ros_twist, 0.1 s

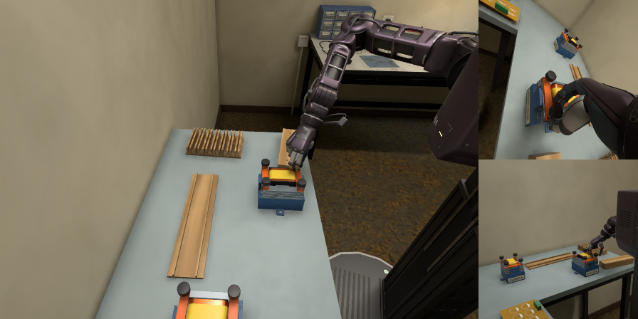R 416 15 115, 0 -1 -100, 33 94 -1, 31, tips 10 18 104, 20 62 105, 5 62 105, -8 34 49, -18 33 45. Base. Camera 382 652 662, 25 -71 -66, -94 -34 1

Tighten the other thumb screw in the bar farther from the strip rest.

twist: {linear: {x: 0.008, y: 0.004, z: 0.001}, angular: {x: 0.00, y: -0.03, z: 0.87}}
gripper: {position: 0.034}
thumb: {thumb_x: 0.009, thumb_y: 0.017, thumb_z: 0.000}
index: {index_x: 0.000, index_y: 0.000, index_z: 0.000}
middle: {middle_x: 0.000, middle_y: 0.000, middle_z: 0.000}
ring: {ring_x: 0.000, ring_y: 0.000, ring_z: 0.000}
little: {little_x: -0.001, little_y: 0.005, little_z: 0.011}
cmd_vel: {linear: {x: 0.000, y: 0.000}, angular: {z: 0.00}}
